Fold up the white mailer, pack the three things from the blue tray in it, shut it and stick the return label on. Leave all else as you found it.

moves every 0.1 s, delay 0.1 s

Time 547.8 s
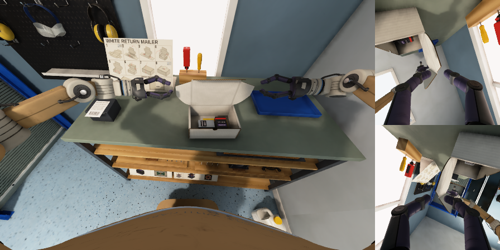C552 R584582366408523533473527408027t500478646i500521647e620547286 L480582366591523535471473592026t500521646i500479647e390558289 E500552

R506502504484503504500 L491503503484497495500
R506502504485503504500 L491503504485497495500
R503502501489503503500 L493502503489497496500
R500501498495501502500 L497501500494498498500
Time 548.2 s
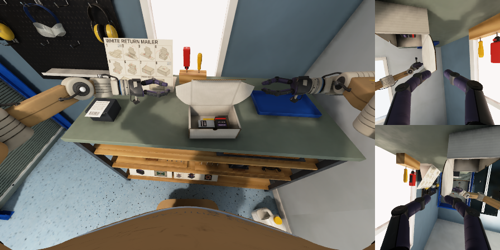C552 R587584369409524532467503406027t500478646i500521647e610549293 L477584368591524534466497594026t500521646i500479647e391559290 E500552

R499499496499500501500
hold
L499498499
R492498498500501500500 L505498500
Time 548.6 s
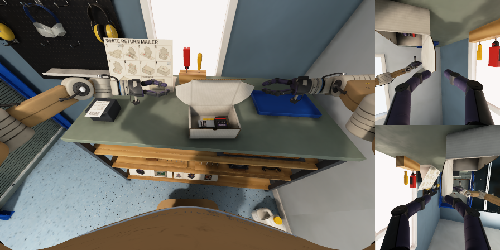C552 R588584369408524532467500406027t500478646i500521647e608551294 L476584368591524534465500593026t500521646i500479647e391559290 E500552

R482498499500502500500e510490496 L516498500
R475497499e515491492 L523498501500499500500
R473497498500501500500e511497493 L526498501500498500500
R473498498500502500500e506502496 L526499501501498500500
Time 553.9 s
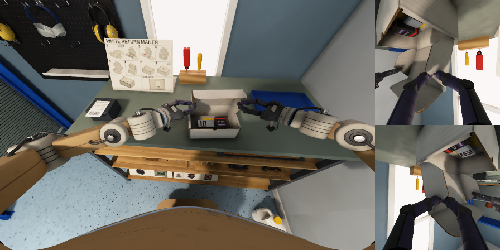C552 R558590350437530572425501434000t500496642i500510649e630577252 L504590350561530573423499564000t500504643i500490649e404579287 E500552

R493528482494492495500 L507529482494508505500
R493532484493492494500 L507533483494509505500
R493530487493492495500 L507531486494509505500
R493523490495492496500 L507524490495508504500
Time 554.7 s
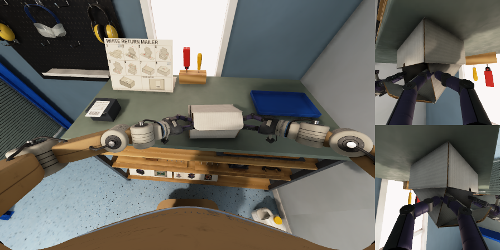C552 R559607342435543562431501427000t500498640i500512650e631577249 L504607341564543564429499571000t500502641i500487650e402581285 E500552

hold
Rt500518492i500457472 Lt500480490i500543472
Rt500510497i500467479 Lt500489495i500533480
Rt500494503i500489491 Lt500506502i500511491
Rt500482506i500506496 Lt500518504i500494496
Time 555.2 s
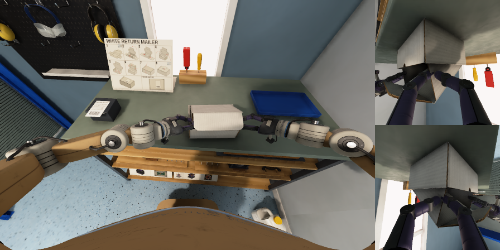C552 R559607341435543562431501427000t500498640i500513650e631577249 L504607341564544564430499571000t500502641i500487650e402581285 E500552

Rt500480506i500509496 Lt500520505i500491497
Rt500481505i500510498 Lt500519504i500490498
Rt500488502i500507500 Lt500512502i500493500
Ri500502501 L500499499i500498500
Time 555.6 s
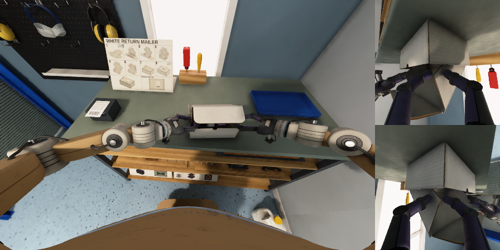C552 R557608341433544560433500426025t500478646i500519646e631577250 L506608341565544561432500573025t500522646i500481646e402581285 E500552

R499498497 L499499497t500500501
R501498487t500501500 L497499487t500495500e495500498
R506498477t500504499i500499500 L492498477t500494499e490501493
R520495478t500506499 L480494478e479497489
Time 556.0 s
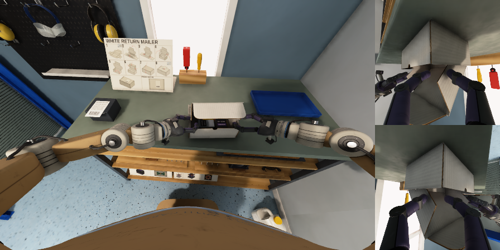C552 R557607338433544560434500425034t500472647i500522647e632576248 L506608338566544561432500574031t500526647i500478646e401580284 E500552

R532491485t500505499 L468491485e469490487
R531491492 L467492491t500499500e469487487
R524493495 L473493495e476488489
R514495497t500501500 L484496497e486493493
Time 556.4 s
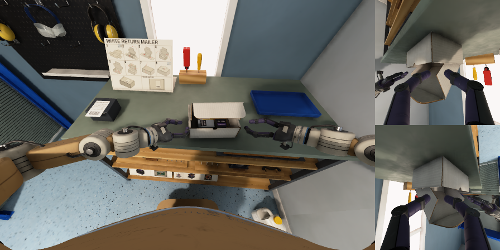C552 R569605332433544560434500425027t500477646i500521647e639565240 L495605332566544561432500574027t500522646i500478646e390577279 E500552

R504498498 Le496498498
L499499499
hold
hold
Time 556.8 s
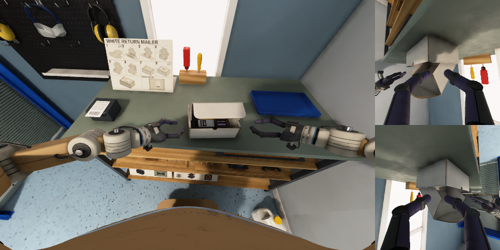C552 R573604332433544560434500425026t500478646i500521647e640561238 L491604331566544561432500574027t500522646i500478646e387576277 E500552

hold
R500498499
R500498500
hold
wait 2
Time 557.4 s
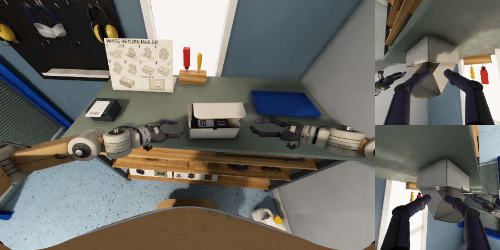C552 R573604332433544560434500425026t500478646i500521647e640561238 L491604331566544561432500574027t500522646i500478646e387576277 E500552

R496485503500496494500t500488500i500511500
R493470507500492489500t500481500i500519500
R492464509500491486500
R491463509500490485500
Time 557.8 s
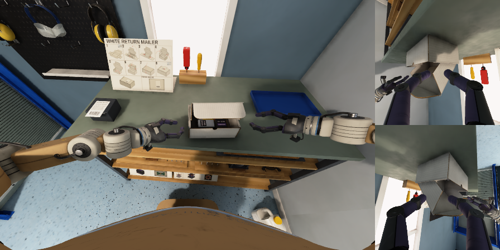C552 R571597334433551555440507420052t500465646i500533647e640560243 L491604331566544561432500574027t500522646i500478646e387576277 E500552

R490462509500490485500
R488463509500490485500
R483468508500490485500e482480552
R476471506500489484500e480472549
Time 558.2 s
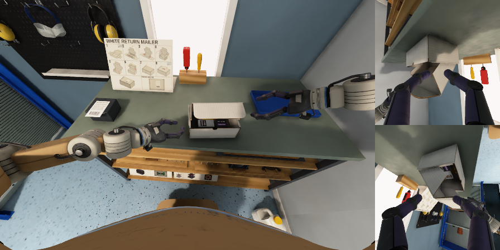C552 R567582338439565546455519413064t500460646i500540647e636557261 L491604331566544561432500574027t500522646i500478646e387576277 E500552

R468477503500489484500e474468549
R462484501500490485500e470467545
R458491500501490485500e468465539
R458497500501491486500e467466534
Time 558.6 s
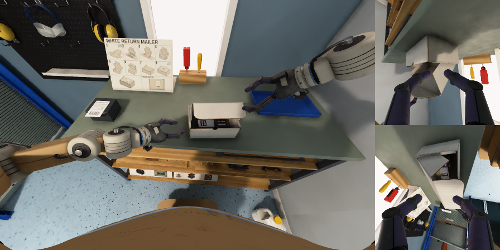C552 R553575340449578536475527407064t500460646i500540647e626544281 L491604331566544561432500574027t500522646i500478646e387576277 E500552

R474510502501495491500e480482519
R490522502e497496503
R500526498502500500500e507505495
R502524495503501500500e507511495
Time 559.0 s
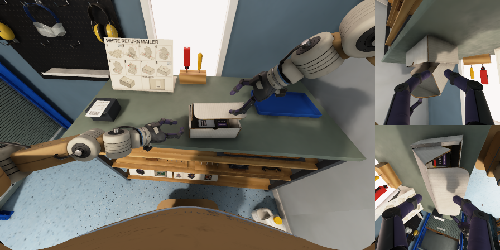C552 R544581341456583534485531406064t500460646i500540647e618535289 L491604331566544561432500574027t500522646i500478646e387576277 E500552

R501524497e504515497
R500525502e502516498
R499524508500500501500
R499522511498499500500
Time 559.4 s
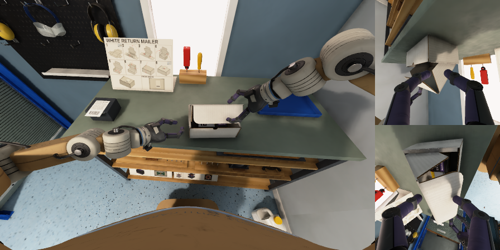C552 R544593341456582536484532407064t500460646i500540647e619540288 L491604331566544561432500574027t500522646i500478646e387576277 E500552

R499519512496498500500
R499515512495497500500
R499509507497498500500t500501500
Rt500505499i500492499
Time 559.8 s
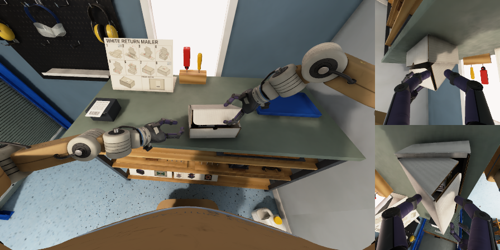C552 R544601346455584529488526404068t500459646i500543647e616544291 L491604331566544561432500574027t500522646i500478646e387576277 E500552

Rt500506499i500489499
hold
Rt500506500
hold
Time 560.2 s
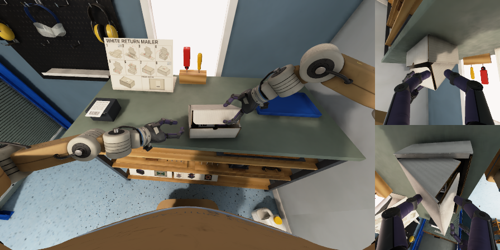C552 R544601346455584529488526404064t500460646i500541646e615544291 L491604331566544561432500574027t500522646i500478646e387576277 E500552

R500499499
R499503498496498500500t500504500i500494500
R499510496492496500500t500503500i500495500
R497511495489495500500t500502500i500497500
R494507495488494500500t500500501i500497500
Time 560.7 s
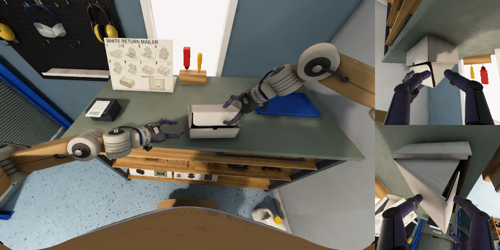C552 R544603346454586524490521403063t500462646i500541647e614544292 L491604331566544561432500574027t500522646i500478646e387576277 E500552

R495504496487493499500i500497500e476486516
R497504497486492499500t500503500i500494500e471482518
R499505499486493500500t500506499i500492499e467483517
R500507499486493500500e459485518
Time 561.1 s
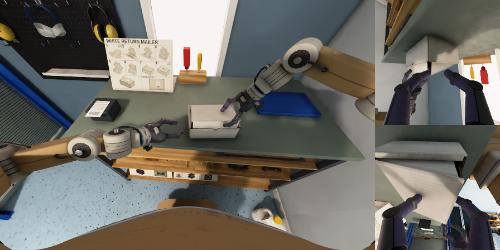C552 R543606344453588503500503400066t500460646i500541647e605540297 L491605331566544561432500574027t500522646i500478646e387576277 E500552

R501508499488494500500e457490516
R501508500491495499500t500498500i500501500e458493514
R500505499495497499500t500496501i500505501
Rt500494501
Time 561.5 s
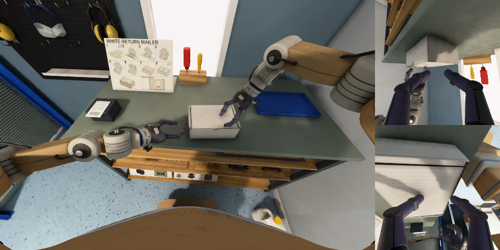C552 R543609344453587484509487401054t500464645i500535646e590535303 L491605331566544561432500574027t500522646i500478646e387576277 E500552

R500502497t500492501
Rt500492501i500501500
Rt500491502
R500499499500500500500t500490502
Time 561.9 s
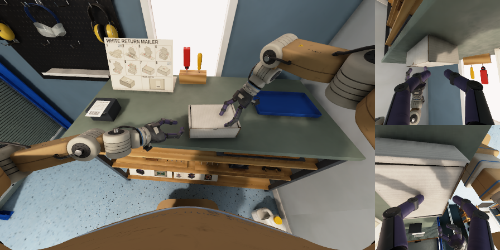C552 R543608345454587483510486402059t500464645i500540647e588534304 L491604331566544561432500574027t500522646i500478646e387576277 E500552

Rt500489502
hold
Rt500492500
hold
R500502497
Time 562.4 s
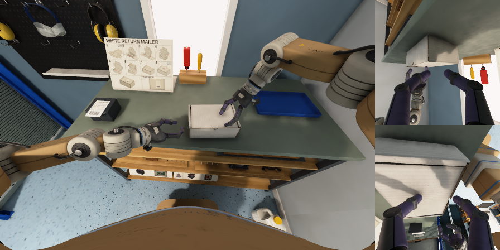C552 R543608345454587483510486401065t500459647i500540647e588534304 L491604331566544561432500574027t500522646i500478646e387576277 E500552

R500505496498500500500
R501502495t500494500
R501492495t500495500e499492500
R500483497e499483499
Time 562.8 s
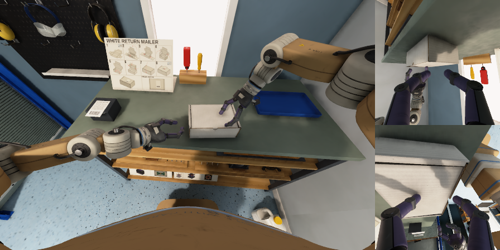C552 R544608345454587483510486402068t500456646i500540647e588534304 L491604331566544561432500574027t500522646i500478646e387576277 E500552

R500476497t500502500
R500480496t500505500
R500490497t500506500
R500497497
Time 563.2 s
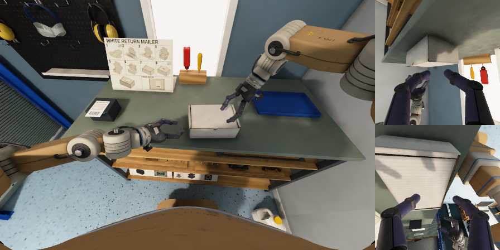C552 R543600344454587482510485402067t500457646i500540647e589528303 L491604330566544561432500574027t500522646i500478646e387576277 E500552

hold
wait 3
R501499497
hold
hold
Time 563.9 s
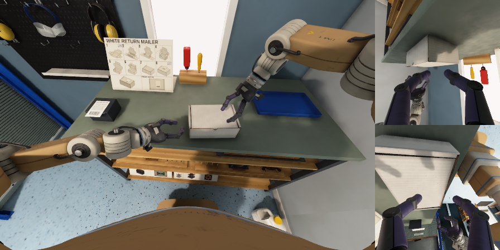C552 R544600344454587482510484402064t500459646i500540647e589527303 L491604330566544561432500574027t500522646i500478646e387576277 E500552

hold
R506499509504503500500 L485499500504502503500
R512498521509505501500 L468500501508504507500
R515498527512506501500 L459500502511505509500
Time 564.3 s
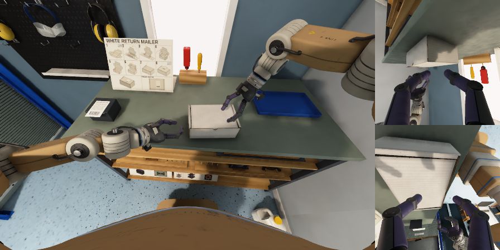C552 R545600346453587484508487401064t500459646i500540647e590527302 L488604331566544561433497574027t500522646i500478646e385575275 E500552

R516498530514508501500 L455500503512506510500
R517498532515508502500 L452500504513506511500
R517499531514507502500 L454500503513506510500
R516499529513507501500 L453501503513506510500
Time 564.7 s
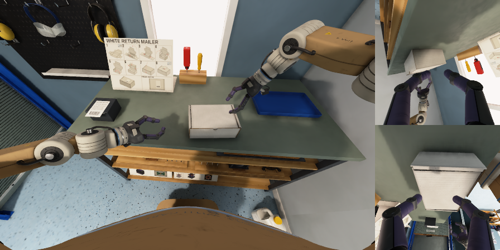C552 R551600360451587506498506400064t500459646i500540647e597529301 L469605332564543563442474577027t500522646i500478646e372567264 E500552

R513499524511506501500 L452500504513506510500
R508499513 L453500504512506510500
R503498503502502500500 L454500504512506510500
R500498499501501500500 L453501503513506511500
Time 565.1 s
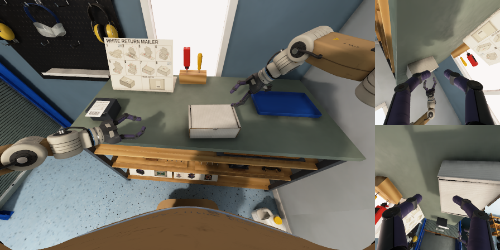C552 R557600371451584522490520402064t500459646i500540647e599532300 L448605334564541565455452575027t500522646i500478646e364557253 E500552

L453500503513506511500
L453500503513506510500
L453500503513506510500
L454501503512505510500
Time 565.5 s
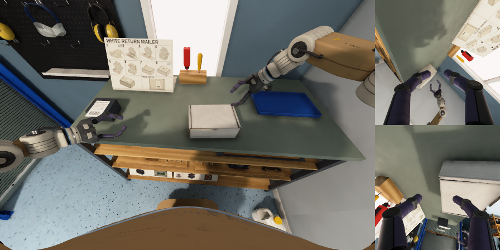C552 R557600371451584523490520403064t500459646i500540647e600532300 L427606336564538567471431567027t500522646i500478646e360550245 E500552

L453501504512505511500
L454500504513506511500
R501499498 L453500504513506510500
L455500503512506510500
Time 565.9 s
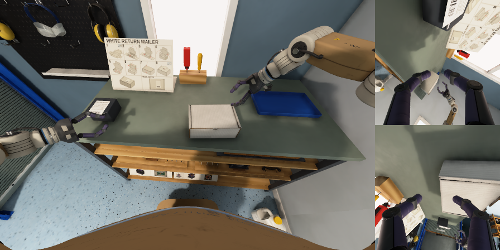C552 R557600371451584523490520403064t500459646i500540647e600532300 L406607338564536568489416554027t500522646i500478646e360547242 E500552

L455500503512506511500
L454500503513505511500
L454500504513505510500
L460504508512506510500
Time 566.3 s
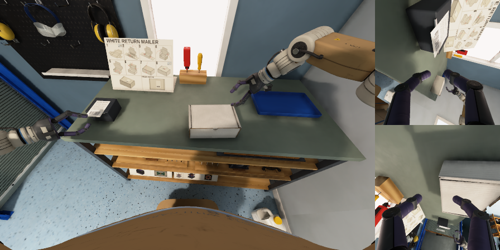C552 R557600371451584523490520403064t500459646i500540647e600532300 L385607340565533569508408537027t500522646i500478646e360550244 E500552

L468508512511505509500
L490513515506502505500
L508515515502500502500
L511509509
